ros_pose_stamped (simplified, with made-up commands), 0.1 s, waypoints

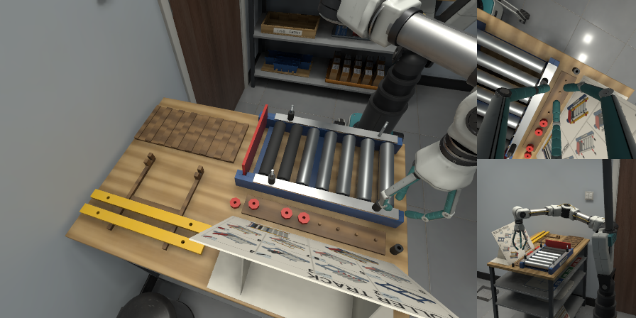R 719 -94 150, -1 0 -100, 100 -6 -1, 30, tips 0 -21 199, 19 11 199, -18 10 199. Base. Camera 1037 -318 683, -52 -24 -82, -32 94 -7
pose: {position: {x: 0.7187, y: -0.0942, z: 0.1496}, orientation: {x: -0.728, y: -0.686, z: 0.003, w: 0.004}}
gripper: {position: 0.0298}
thumb: {thumb_x: 0.0000, thumb_y: -0.0210, thumb_z: 0.1994}
index: {index_x: 0.0190, index_y: 0.0109, index_z: 0.1993}
middle: {middle_x: -0.0182, middle_y: 0.0104, middle_z: 0.1991}
base: {forward: 0.0000, left: 0.0000, turn_left: 0.000}

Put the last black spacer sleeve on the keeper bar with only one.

pose: {position: {x: 0.7489, y: -0.0646, z: 0.1411}, orientation: {x: -0.728, y: -0.685, z: -0.001, w: 0.000}}
gripper: {position: 0.0296}
thumb: {thumb_x: 0.0000, thumb_y: -0.0207, thumb_z: 0.1993}
index: {index_x: 0.0196, index_y: 0.0112, index_z: 0.1992}
middle: {middle_x: -0.0183, middle_y: 0.0112, middle_z: 0.1990}
base: {forward: -0.0003, left: -0.0006, turn_left: 0.000}
